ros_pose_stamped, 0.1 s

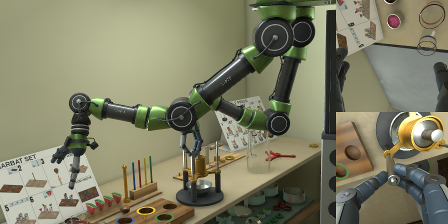R 450 41 233, -6 -7 -100, -47 -88 9, 6, tips 0 -13 145, 12 10 146, -12 10 147. L 728 506 275, 47 14 -87, -80 49 -35, 126, tips 0 75 145, 12 -74 147, -12 -74 147. Base. Camera -213 1584 744, 44 -88 -20, -90 -43 -5
right_pose: {position: {x: 0.4503, y: 0.0406, z: 0.2326}, orientation: {x: 0.968, y: -0.245, z: -0.019, w: 0.039}}
right_gripper: {position: 0.0061}
right_thumb: {thumb_x: 0.0000, thumb_y: -0.0132, thumb_z: 0.1446}
right_index: {index_x: 0.0115, index_y: 0.0105, index_z: 0.1464}
right_middle: {middle_x: -0.0115, middle_y: 0.0096, middle_z: 0.1467}
left_pose: {position: {x: 0.7280, y: 0.5060, z: 0.2753}, orientation: {x: -0.501, y: 0.828, z: -0.063, w: 0.245}}
left_gripper: {position: 0.1261}
left_thumb: {thumb_x: 0.0000, thumb_y: 0.0752, thumb_z: 0.1454}
left_index: {index_x: 0.0115, index_y: -0.0741, index_z: 0.1465}
left_middle: {middle_x: -0.0115, middle_y: -0.0741, middle_z: 0.1465}
base: {forward: 0.0000, left: 0.0000, turn_left: 0.000}

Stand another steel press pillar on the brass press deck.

right_pose: {position: {x: 0.4508, y: 0.0404, z: 0.2110}, orientation: {x: 0.969, y: -0.246, z: -0.017, w: 0.038}}
right_gripper: {position: 0.0000}
right_thumb: {thumb_x: 0.0000, thumb_y: -0.0049, thumb_z: 0.1415}
right_index: {index_x: 0.0115, index_y: 0.0034, index_z: 0.1435}
right_middle: {middle_x: -0.0115, middle_y: 0.0013, middle_z: 0.1437}
left_pose: {position: {x: 0.7281, y: 0.5060, z: 0.2752}, orientation: {x: -0.501, y: 0.828, z: -0.063, w: 0.245}}
